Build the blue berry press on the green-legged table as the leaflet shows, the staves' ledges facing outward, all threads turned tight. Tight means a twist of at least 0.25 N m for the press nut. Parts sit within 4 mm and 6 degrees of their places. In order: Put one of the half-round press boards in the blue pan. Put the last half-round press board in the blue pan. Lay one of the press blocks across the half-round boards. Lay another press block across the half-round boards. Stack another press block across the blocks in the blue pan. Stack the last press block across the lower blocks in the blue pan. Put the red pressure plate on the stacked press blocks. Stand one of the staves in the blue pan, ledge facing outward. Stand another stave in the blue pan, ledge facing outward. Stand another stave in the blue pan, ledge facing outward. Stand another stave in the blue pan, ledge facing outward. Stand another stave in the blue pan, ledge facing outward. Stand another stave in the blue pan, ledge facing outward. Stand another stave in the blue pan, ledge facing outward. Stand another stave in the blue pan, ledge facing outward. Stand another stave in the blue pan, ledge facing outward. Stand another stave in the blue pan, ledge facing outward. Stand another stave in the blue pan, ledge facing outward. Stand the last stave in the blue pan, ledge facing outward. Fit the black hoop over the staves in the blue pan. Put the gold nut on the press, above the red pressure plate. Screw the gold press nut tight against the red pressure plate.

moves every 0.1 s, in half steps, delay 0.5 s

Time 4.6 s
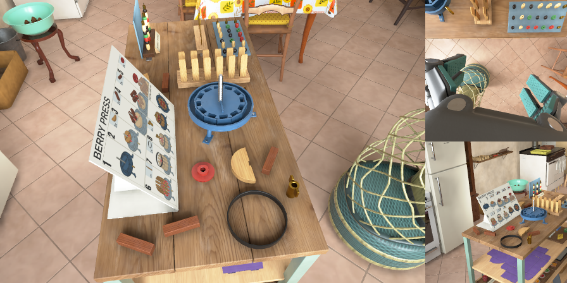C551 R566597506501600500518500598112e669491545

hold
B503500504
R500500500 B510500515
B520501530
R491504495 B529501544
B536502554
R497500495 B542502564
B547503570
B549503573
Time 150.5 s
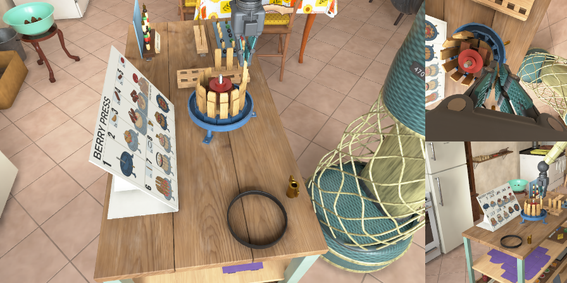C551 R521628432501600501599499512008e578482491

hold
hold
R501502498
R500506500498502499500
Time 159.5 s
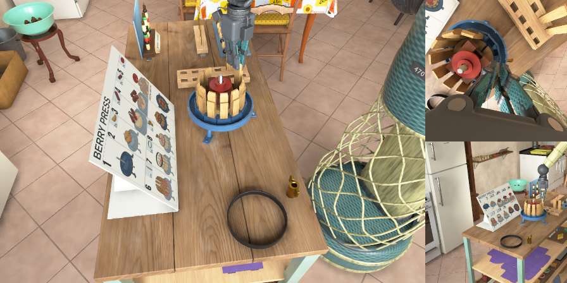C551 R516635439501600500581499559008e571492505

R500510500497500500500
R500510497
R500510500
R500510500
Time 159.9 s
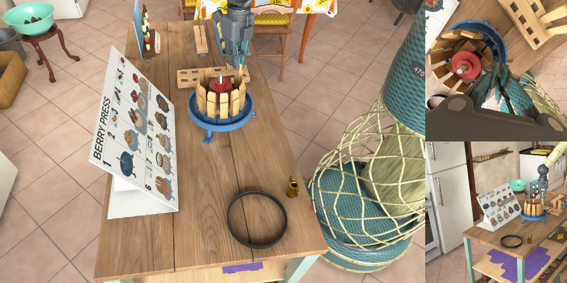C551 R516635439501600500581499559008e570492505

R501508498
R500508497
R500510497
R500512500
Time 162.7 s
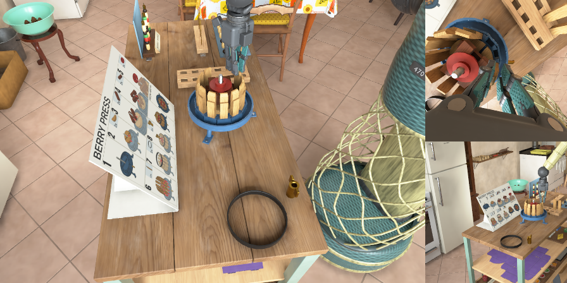C551 R516638440500600499580500561015e569493505

R488536619503426500500e532580611
R490536602503436500500e530570588
R492536572503456500500e516550555
R495534540503474500500e504532527
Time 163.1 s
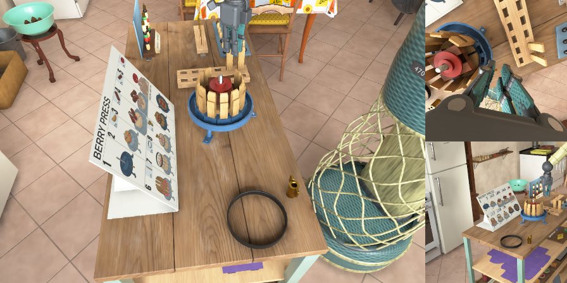C551 R514634458501600499551501586018e576501530

R499524517503488500500e495514506
R503516503e493504499
R501508498
R501506498
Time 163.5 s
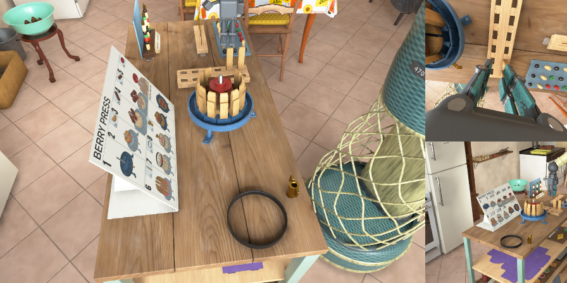C551 R511641483501600499501501600025e583519555

R500504500
hold
hold
R501510498
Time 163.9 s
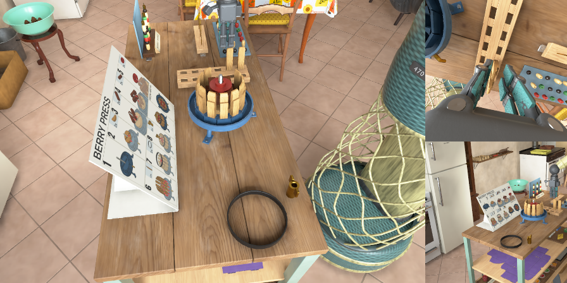C551 R511647488502600500489500599025e583524558

R501524498
R501530498
R500528500e489512501
R500520500e493512505
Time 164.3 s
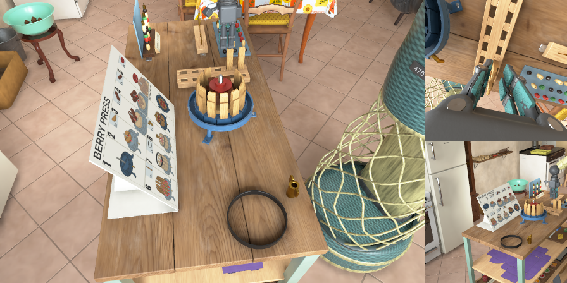C551 R511648488502600500489500599025e582524558

R501512498
hold
hold
R501498498500498503475
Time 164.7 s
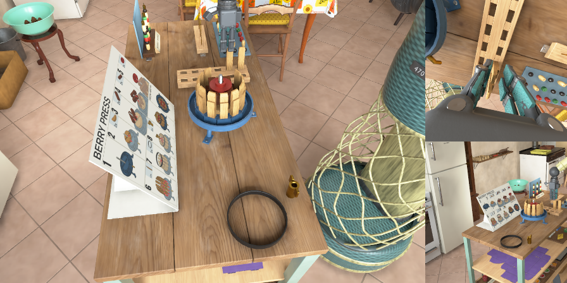C551 R511652488502600500489500599025e580525557

hold
R500500500500500500500
hold
hold
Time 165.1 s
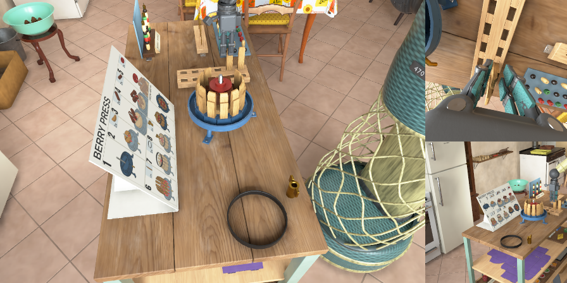C551 R511655488502600500489500599025e578526557

hold
R501484498
R501468493500502500500
R500452469500510500500e504474483
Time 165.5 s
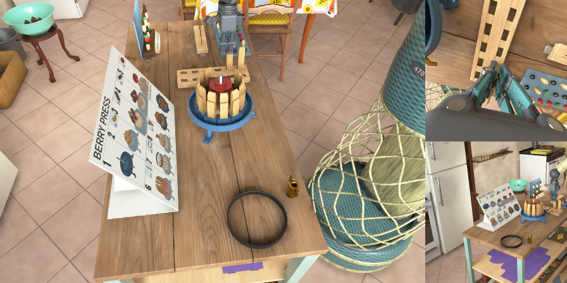C551 R511655488501600500488500599008e579526557

R498442438500520500500e490462463
R496444410500530500500e474452438
R493452394500534500500e462446418
R494460387500536500500e460446408
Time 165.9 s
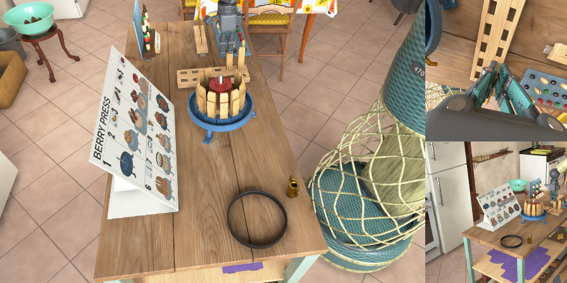C551 R511654488501600500488500599008e579526557

R495460388497536500500e467448406
R496462397497534500500e473456414
R495466407497530500500e478464424
R496482431498524499500e482476440
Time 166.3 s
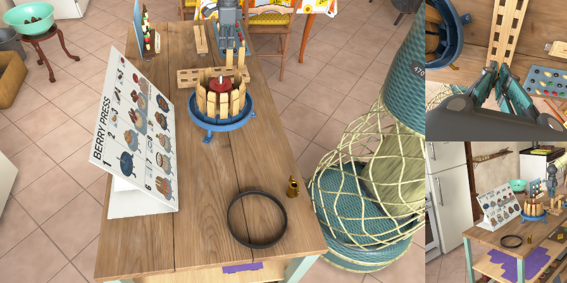C551 R510643477501600500502500600008e577517549

R497496458500514500500e486490461
R499508483499506502500e490498484
R500512497
R500508500
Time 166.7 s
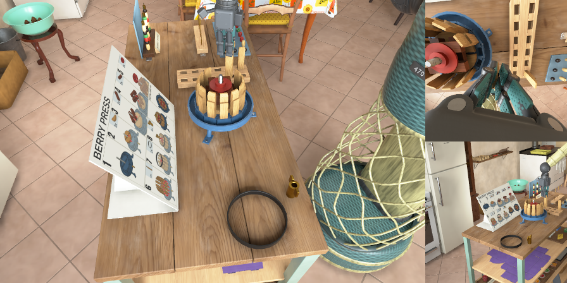C551 R509635454501600501528499596008e570506529

R501504498
R501502498
hold
hold
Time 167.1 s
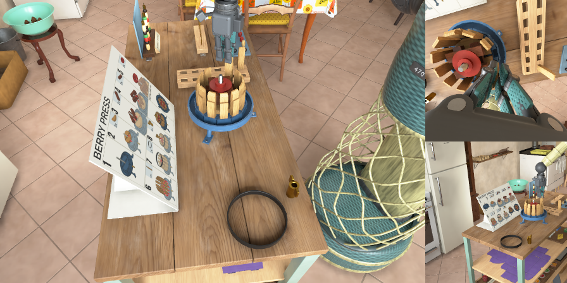C551 R508633444501600501539499592008e566502519

hold
R501502498
R501508498498502499500
R501510498
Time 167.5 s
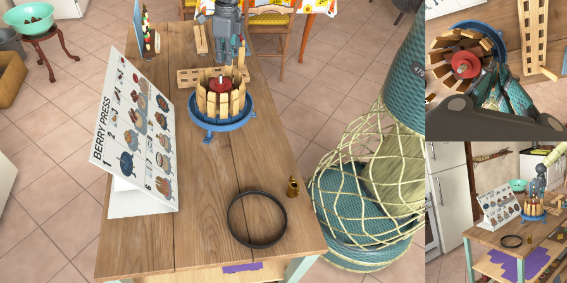C551 R508635444501600500539500592008e566503519

R501510498
R501510498
R501510498
R500512497
R501512498
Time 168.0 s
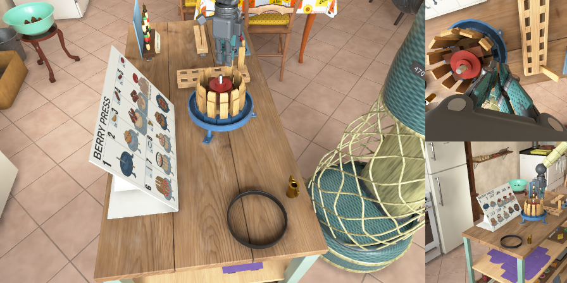C551 R508636444501600499540500592008e565503518

R500510500
R500508500
R501510498e493510502
R501512498
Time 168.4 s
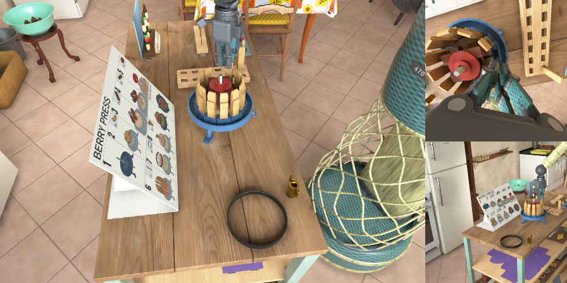C551 R508638443501600499540500592008e564504518

R501510498
R500508500
hold
R500504500
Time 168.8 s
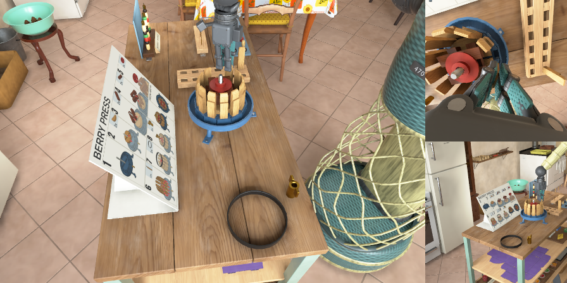C551 R508641443501600499540500592008e563504517

hold
hold
R500500500
hold
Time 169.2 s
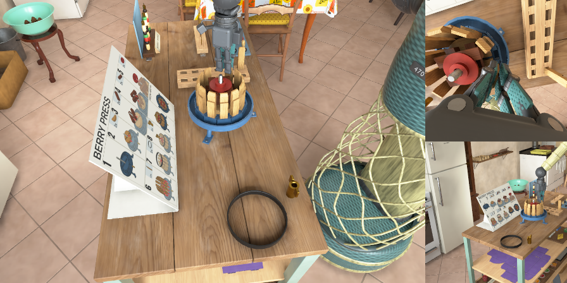C551 R508642443501600499540500592008e562506516

hold
hold
R501500498500500500510
R501500498500500500507
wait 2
R500494500
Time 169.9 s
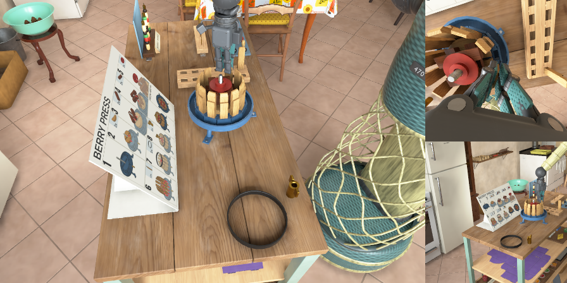C551 R508642443501600499540500592008e562506517

R500480500
R505466510500496497500
R517456533496488489500
R526462565493480478500e530546610
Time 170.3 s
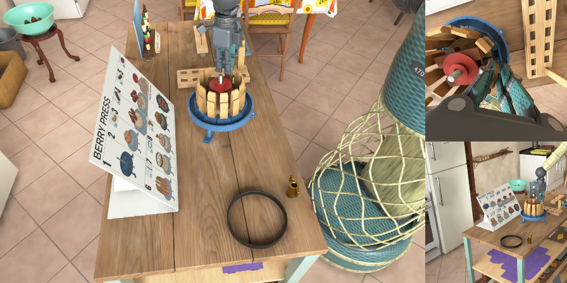C551 R508642443501600499540500592015e562506517

R535488595490472465500e523578627
R540514613491464458510e516592616
R544522619494462455500e513584593
R546520615496462455500e508568567
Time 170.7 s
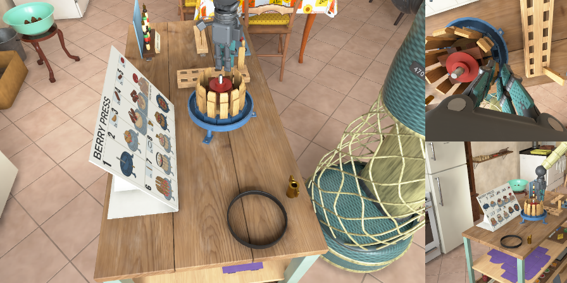C551 R508639444502600499539500592015e564505519

R546516610499464457500e501552543
R537520595503468463500e495538525
R525524566505478473500
R516526537504488483500
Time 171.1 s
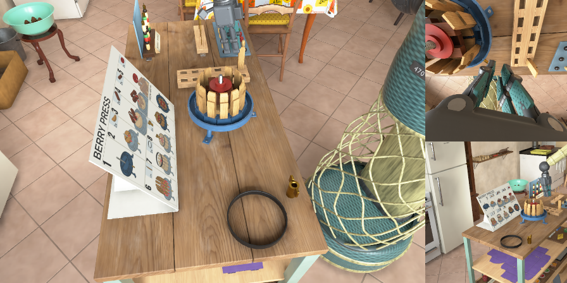C551 R515635462524597495520500598015e570518543

R507522514
R503516503
R502510501
R500504500
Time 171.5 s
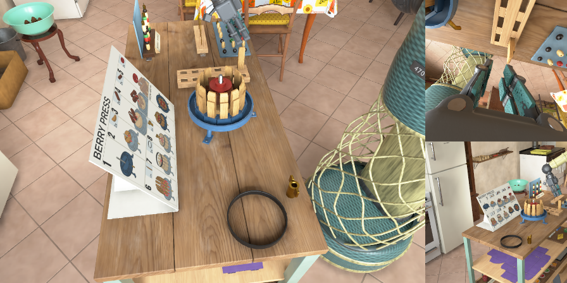C551 R524639485552585502494501600025e572531555

hold
R501500498
hold
hold
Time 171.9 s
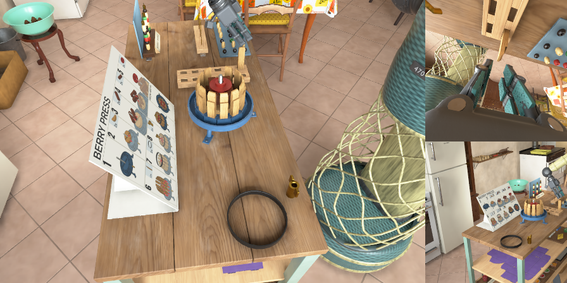C551 R526644490558581506489500599025e569533554

R501512498500498500500
R501524498e490512497
R500530497e487514497
R500528500e488512498
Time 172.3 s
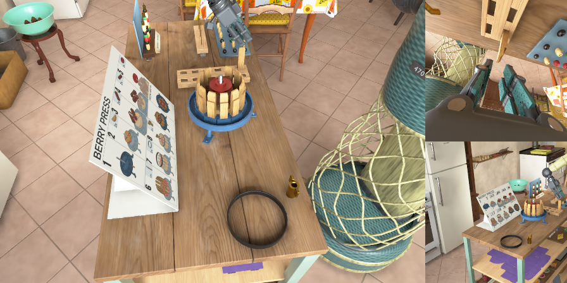C551 R526645490558581506489500599025e569533554

R500520500e491508498
R501512498e496506499
Re500502500
hold
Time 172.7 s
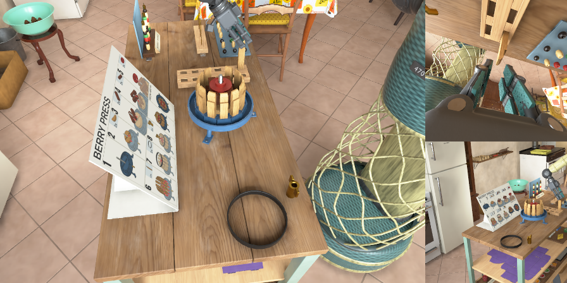C551 R526647490558581507488500599025e568534553

R501500498502500501475
hold
hold
R500498500
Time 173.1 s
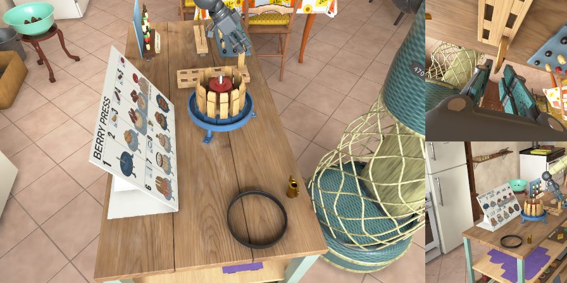C551 R526652490558581507488500599025e566536553

hold
hold
hold
hold
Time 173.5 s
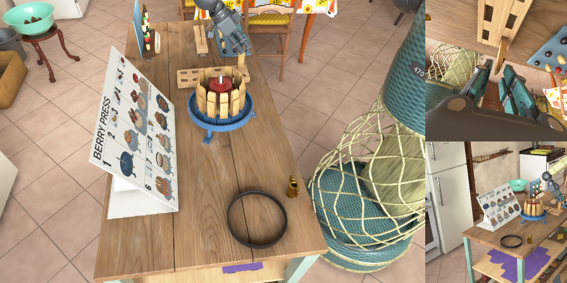C551 R526652490558581507488499599025e566536552

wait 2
R500482497
R495464493
R469450471e490480478
R440446447e466478450
R422450425e447474423
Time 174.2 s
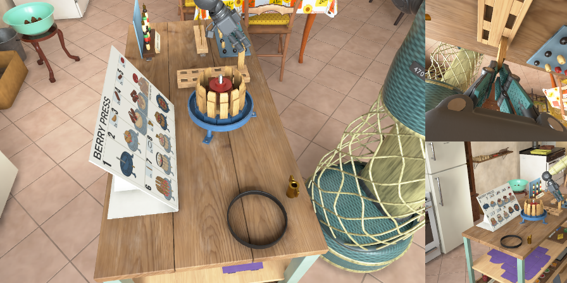C551 R526652490558581507488499599008e566536552

R421458411e440478410
R432462398e441480405
R450462389e449482409
R472464384e462478415
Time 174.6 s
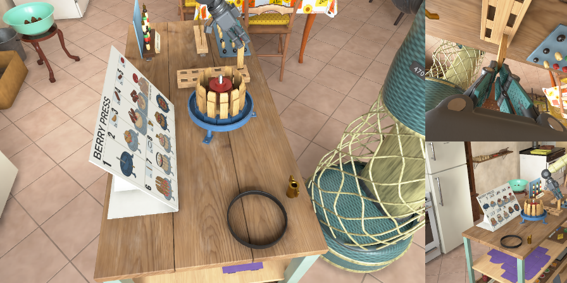C551 R524646488558581507488500599008e566533551

R489468386e471480423
R498478409
R502492436
R502506467
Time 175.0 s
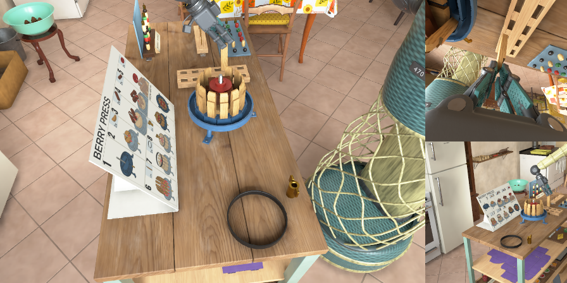C551 R507636470558581508488499599008e553528532

R501512490
R500512500
hold
R501502498
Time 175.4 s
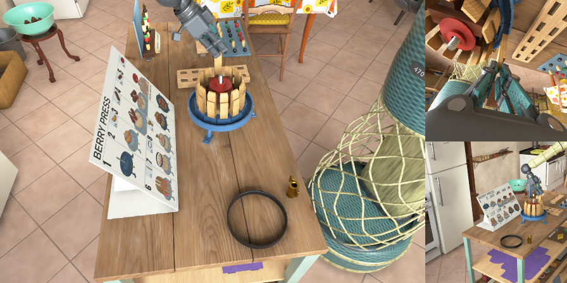C551 R503630447558581508488499599008e546524515

R501500498
hold
hold
R500502500
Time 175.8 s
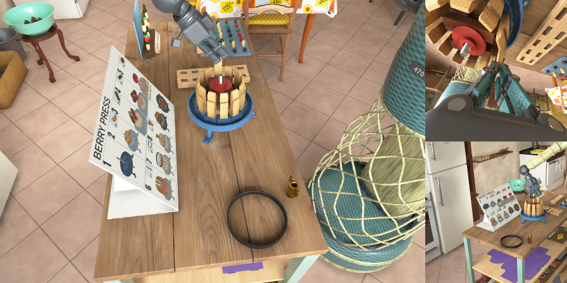C551 R503632443558581507488499599008e544524512

R500504500
R501508498
R501510498
R501510498
R500510500
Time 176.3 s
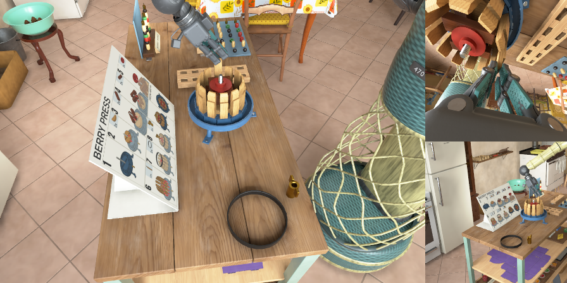C551 R503632443558581507488499599008e544525512

R501510498
R501510498498500499500
R501510498
R501510498e495512503
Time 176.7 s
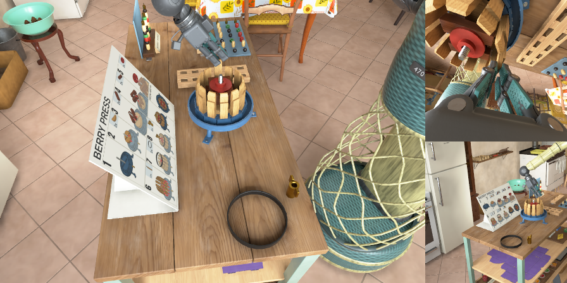C551 R503634443558581507488499599008e543525511

R501510498
R501510498
R501510498
R501510498
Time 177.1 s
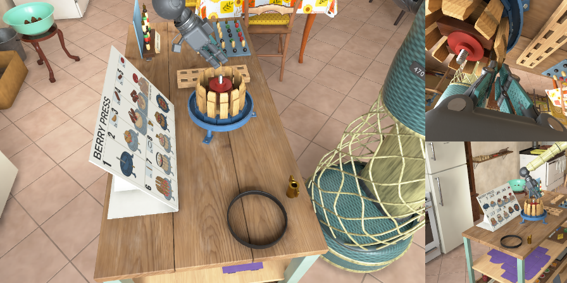C551 R503636443558581507488500599008e543526511

R501506498
hold
hold
R500500500
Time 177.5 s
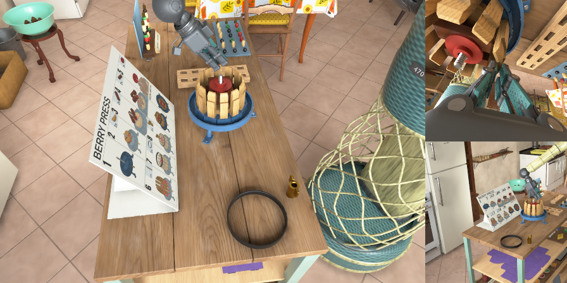C551 R503638443558581507488500599008e542528511

hold
hold
hold
hold
hold
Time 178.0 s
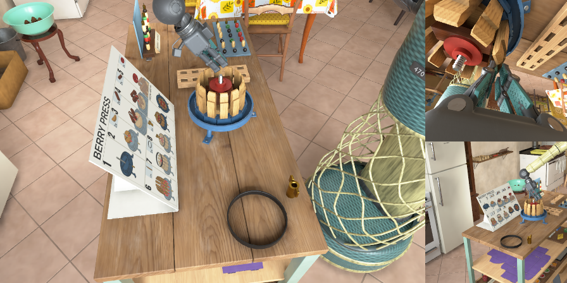C551 R503639443558581507488500599008e541528511

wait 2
R501500498500500500510
R501500498500500500507
hold
R500498500
R500496500
R501484498
